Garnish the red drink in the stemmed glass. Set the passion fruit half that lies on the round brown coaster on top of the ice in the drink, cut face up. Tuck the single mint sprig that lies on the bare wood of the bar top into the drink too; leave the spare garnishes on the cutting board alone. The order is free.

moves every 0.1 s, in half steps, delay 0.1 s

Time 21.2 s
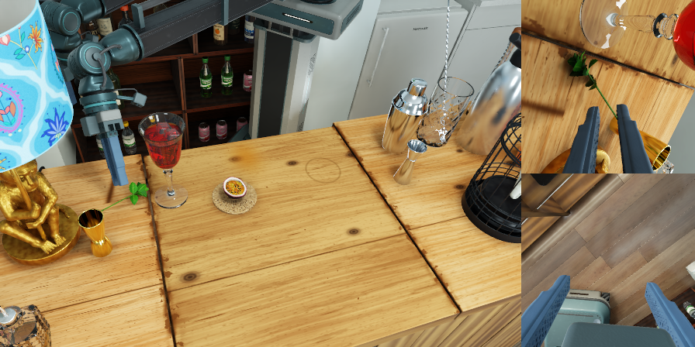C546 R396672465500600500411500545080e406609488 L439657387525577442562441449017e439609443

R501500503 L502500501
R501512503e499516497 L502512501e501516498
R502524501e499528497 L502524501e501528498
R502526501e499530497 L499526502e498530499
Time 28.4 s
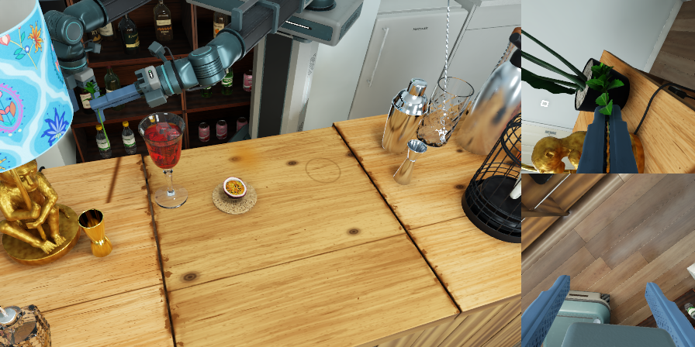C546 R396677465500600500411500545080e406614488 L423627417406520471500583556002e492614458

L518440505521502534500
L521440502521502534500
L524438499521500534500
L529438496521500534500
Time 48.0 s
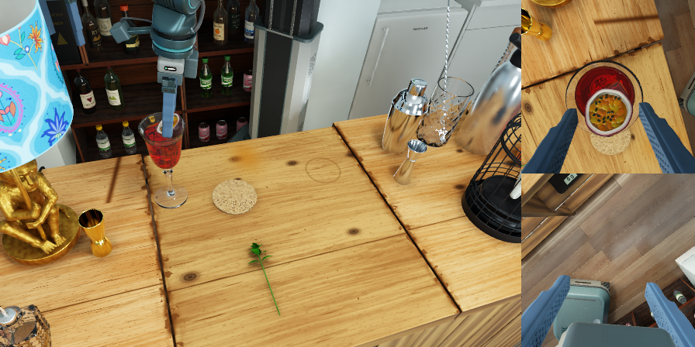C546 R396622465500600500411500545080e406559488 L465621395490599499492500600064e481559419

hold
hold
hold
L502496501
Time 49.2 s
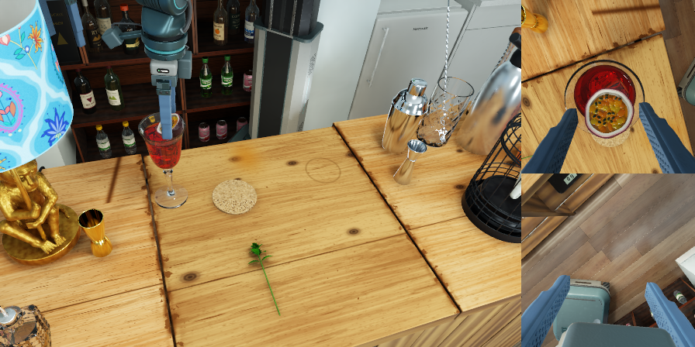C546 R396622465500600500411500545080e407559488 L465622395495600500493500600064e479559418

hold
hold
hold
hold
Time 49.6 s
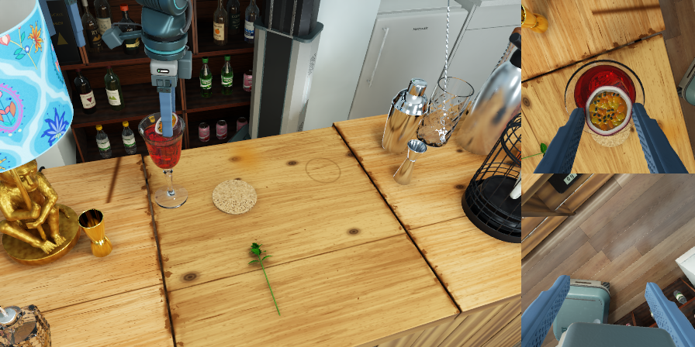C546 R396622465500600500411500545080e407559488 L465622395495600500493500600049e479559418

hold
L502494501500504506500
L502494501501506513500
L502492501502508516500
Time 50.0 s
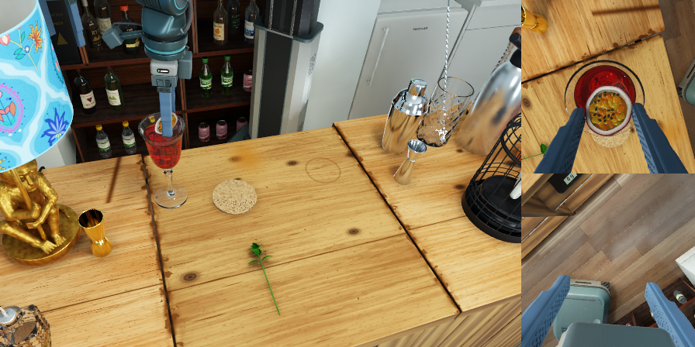C546 R396622465500600500411500545080e407559488 L465622395492600500495500600049e482559418

L501490503504510519500
L501488503503512520500
L501486503503512520500
L497482503504514523500
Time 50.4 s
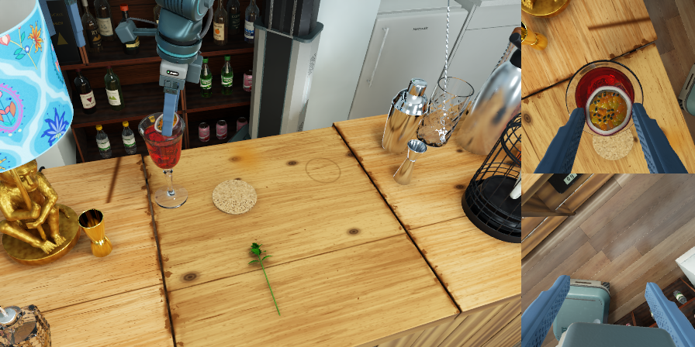C546 R396622465500600500411500545080e407559488 L465621395479598503502497600049e489559416

L496480505503514525500
L496476505503514525500
L495474507503514525500
L493472506503514525500
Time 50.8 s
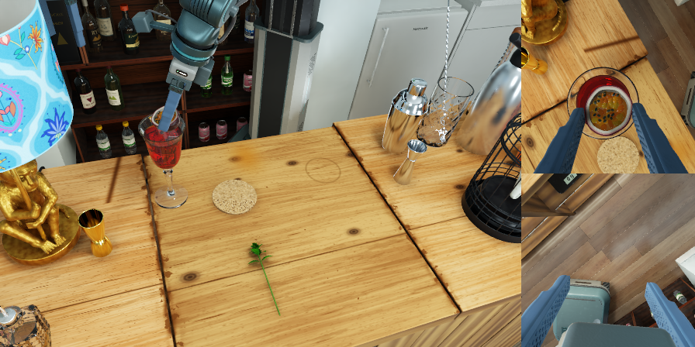C546 R396622465500600500411500545080e407559488 L464617396462592509513496599049e497559413

L493470508503516525500
L493468508503516525500
L495466507505514526500
L496470505505510521500
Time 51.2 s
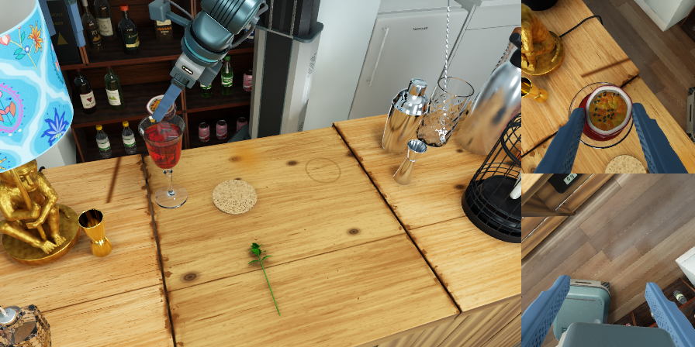C546 R396622465500600500411500545080e407559488 L463611397446582517526497596049e504559410

L497476503502508516500
L499484504501506509500
hold
hold
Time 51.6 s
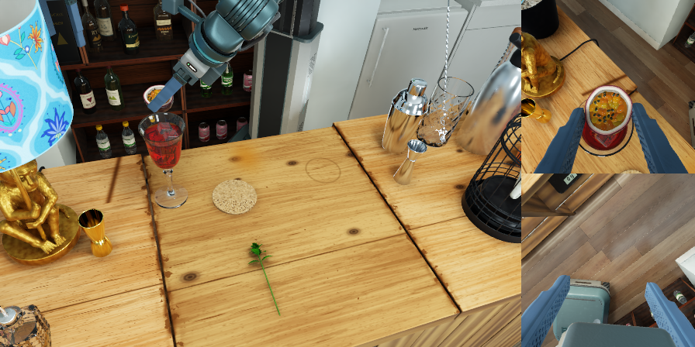C546 R396622465500600500411500545080e407559488 L462609397441578521530498595049e506559408

hold
L507496503
L512496502
L510496502
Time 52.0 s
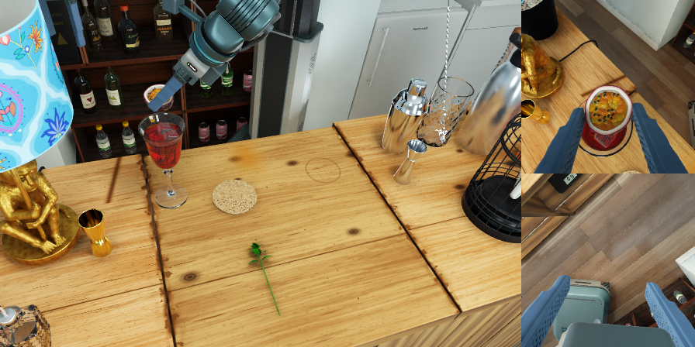C546 R396622465500600500411500545080e407559488 L463609397441578521530498595049e507559408

hold
hold
R499498502
R499506502e499510497 L499506502e499510497
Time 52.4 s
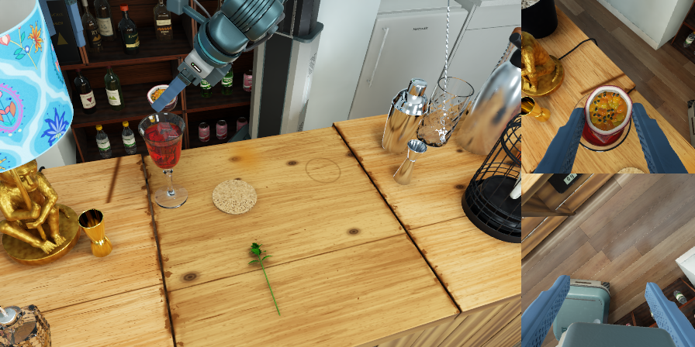C546 R396622465500600500411500545080e406559488 L464609397441578521530498595049e508559408

R501522503e499526497 L501522503e499526497
R501538503e499540497 L501538503e496540499
R501546503e499546497 L501544503e496546499
R499542502e499546497 L499542502e499546497
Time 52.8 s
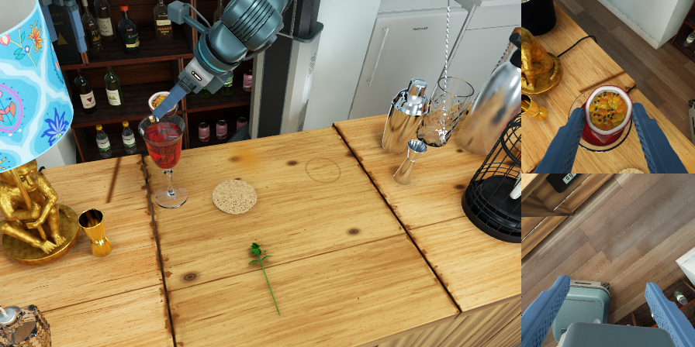C546 R396630465500600500411500545080e406567488 L464616397441578521530498595049e508567408

R501532503e499536497 L499530502e499536497
R501514503e499518497 L501512503e499518497
hold
L501494503
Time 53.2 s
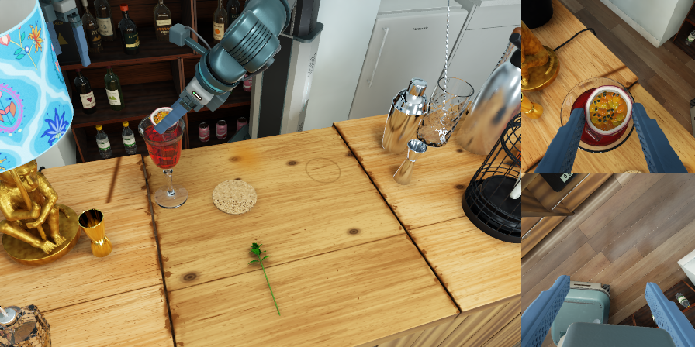C546 R396635465500600500411500545080e407572488 L464621397441578521530498595049e508572408

hold
hold
hold
hold
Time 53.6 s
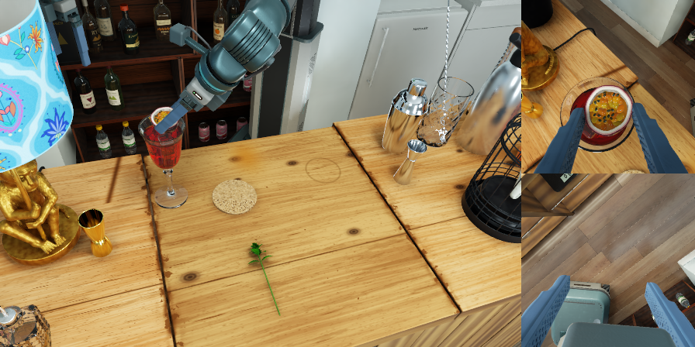C546 R396635465500600500411500545080e406571488 L464621397441578521530498595049e508571408

hold
L501496503500500500508
hold
hold
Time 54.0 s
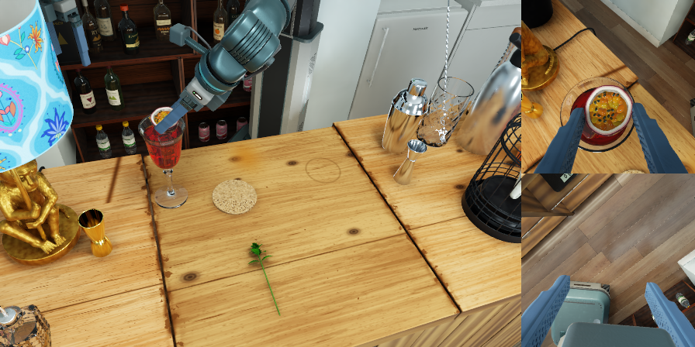C546 R396635465500600500411500545080e407571488 L464621397441578521530497595050e508571408

hold
hold
hold
hold
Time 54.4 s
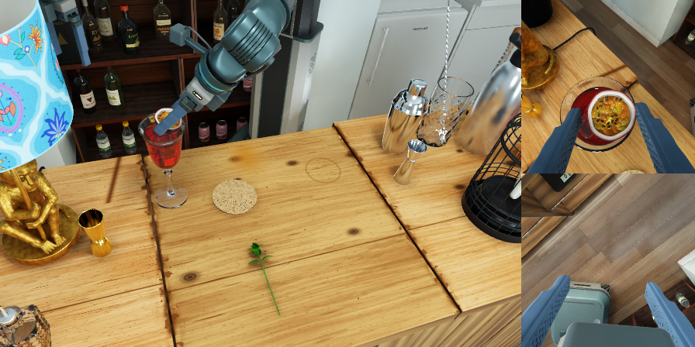C546 R396635465500600500411500545080e406571488 L464621397441578521530497595057e508571408

hold
hold
hold
L499494502500500500511
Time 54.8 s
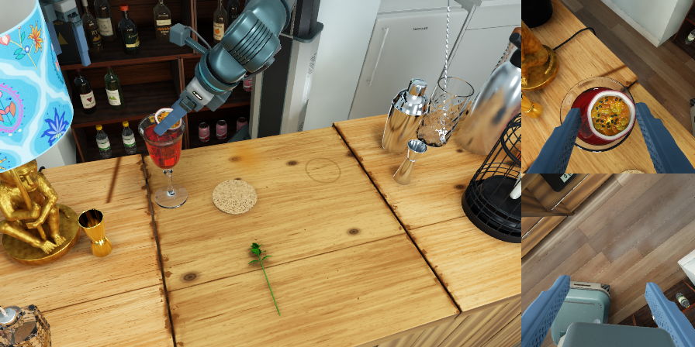C546 R396635465500600500411500545080e407571488 L464621397441578521530497595057e508571408

hold
hold
hold
L503490503501500503500
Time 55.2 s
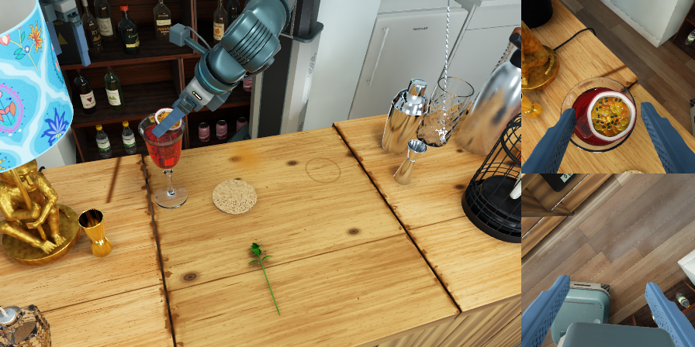C546 R396635465500600500411500545080e407572488 L464621397441578521530497595068e507571408

L506482502503500510500
L518474498505500515500
L540468490506500517500
L556480483500502511500
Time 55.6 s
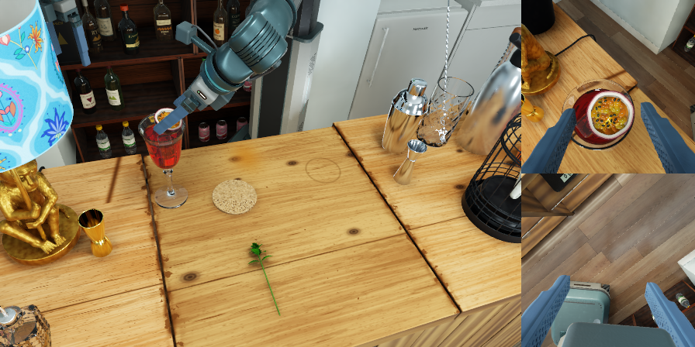C546 R396635465500600500411500545080e407571488 L466618396436573523531497595068e515571406

L554506478486508497500
L545528477476514484500
L541534477472516478500
L542534475472516478460
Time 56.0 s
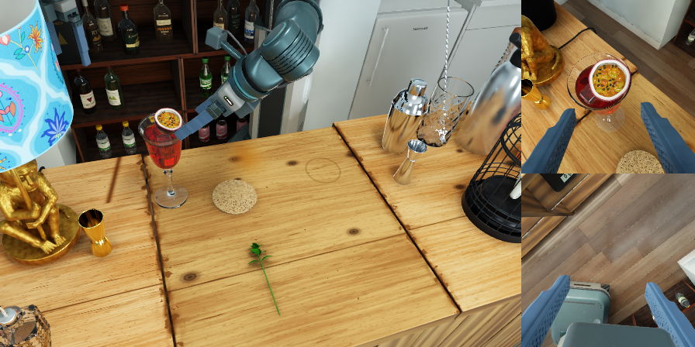C546 R396635465500600500411500545080e406572488 L477621391440578519537506593068e520571404

L539530472473516477460
L535528471473516477460
L531524469471516476500
L533520470473516477500
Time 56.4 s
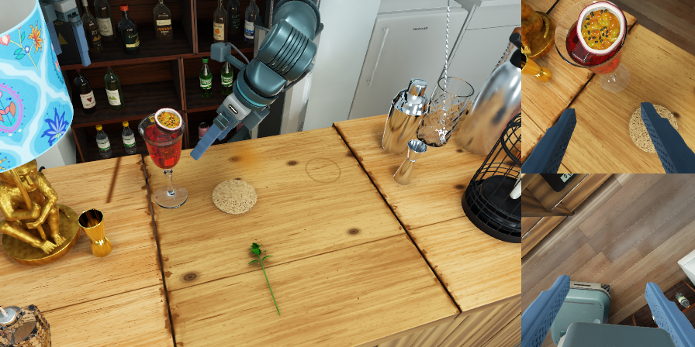C546 R396635465500600500411500545080e407572488 L485628385456589509550517585060e518572404

L534516468473518477473
L533512465473518475500
L531508465473516475500
L532504463475516475500
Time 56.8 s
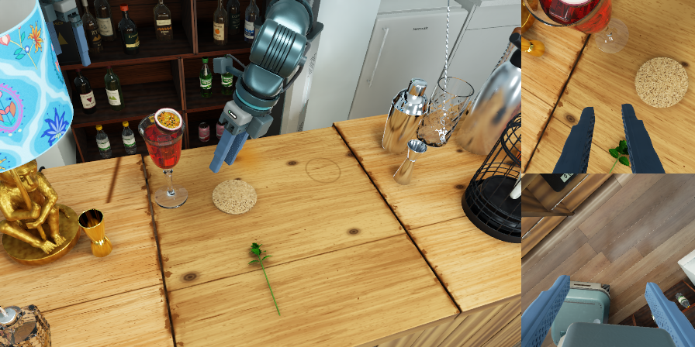C546 R396635465500600500411500545080e407571488 L492632377472596495564523574026e515571405

L532500463475518475500
L532496461476518474500
L532492461476518474500
L533488459476518474500
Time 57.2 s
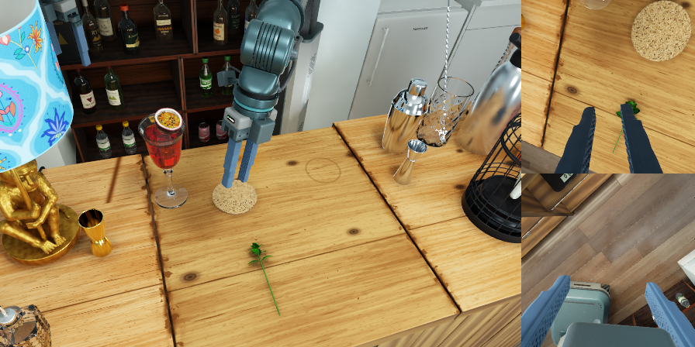C546 R396635465500600500411500545080e407572488 L498633368488597480577521560026e512571405

L534482457476518474500
L533478459475518475500
L533476459476518474500
L533472459478516474500
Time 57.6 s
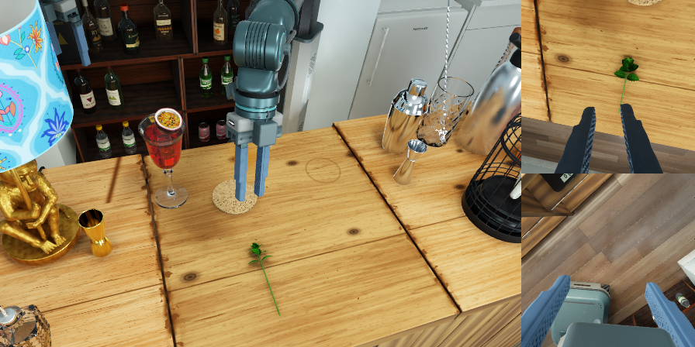C546 R396635465500600500411500545080e407572488 L506630359503593464587516546026e510572406

L531470458478516474500
L526470465481514478500
L518474475485512483500
L510480485489508489500
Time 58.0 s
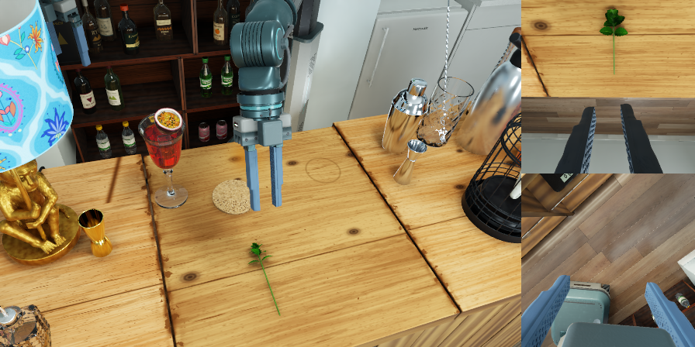C546 R396635465500600500411500545080e407572488 L512625350513585450594505534026e510571406

L506488496
hold
hold
R499498502 L499498502
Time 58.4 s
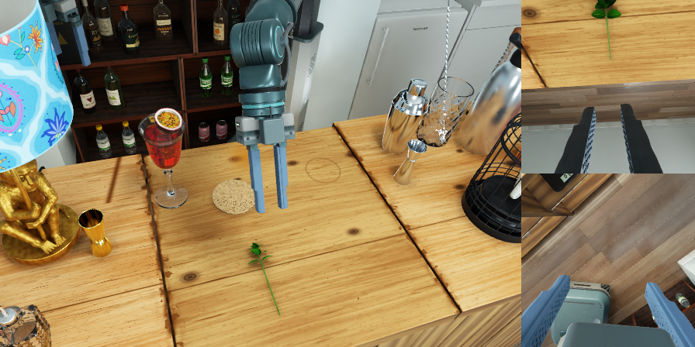C546 R396635465500600500411500545080e407572488 L512624349515583447595504531026e510571407

R499506502e499512497 L499506502e499512497
R501520503e499524497 L499520502e499524497
R501534503e499538497 L501534503e500538496
R501546503e499544497 L501546503e500544494
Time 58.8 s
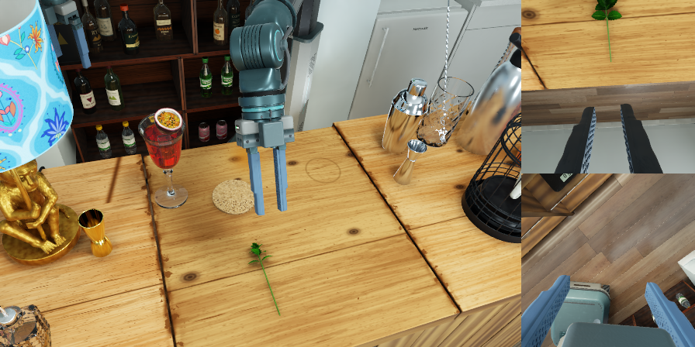C546 R396639465500600500411500545080e407576488 L512629349515583447595504532026e510576407

R499556502e499546497 L501554503e502546488
R499556502e499546497 L499554502e500546489
R499552502e499544497 L501548503e500544494
R501554503e499544497 L501548503e499544497
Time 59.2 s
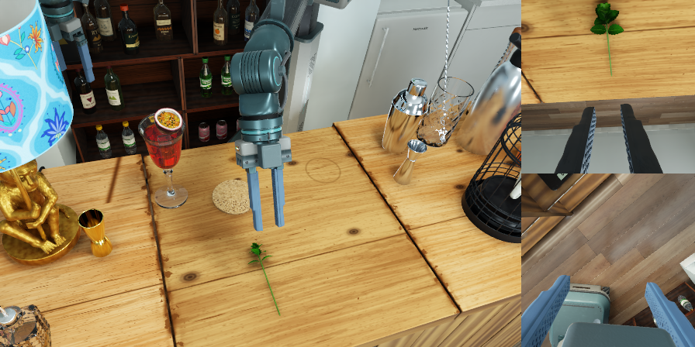C546 R396648465500600500411500545080e406586488 L512638349514584448595504532026e510586406

R501554503e499546497 L501548503e500546496
R501554503e499544497 L499550502e500544496
R499554502e499544497 L499548502e499544497
R499554502e499544497 L501548503e499544497
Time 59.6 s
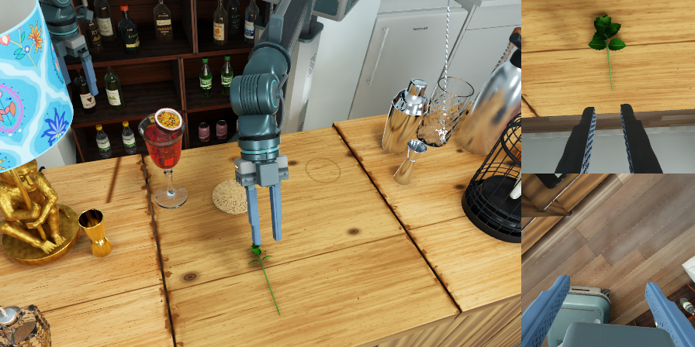C546 R396658465500600500411500545080e406596488 L512648349514584448595504532026e510596406

R501554503e499544497 L501548503e499544497
R501550503e499544497 L501544503e498544499
R501540503e499544497 L499534502e496544505
R499524502e499528497 L499518502e497528503
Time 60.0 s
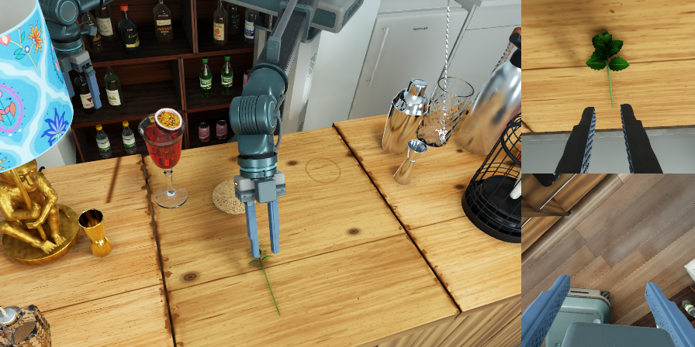C546 R396669465500600500411500545080e406606488 L513659349515584447595504532026e510606406

hold
hold
hold
hold
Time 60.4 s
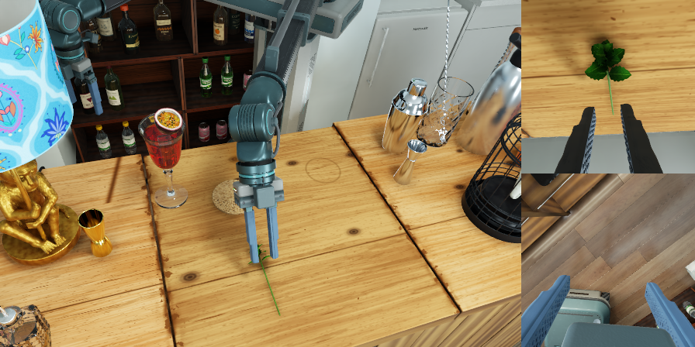C546 R396670465500600500411500545080e406607488 L512660349515583446595504532026e510607407

hold
R501504503e499510497 L501504503e499510497
R501520503e499526497 L501520503e499526497
R502538501e499538497 L499536502e500538496
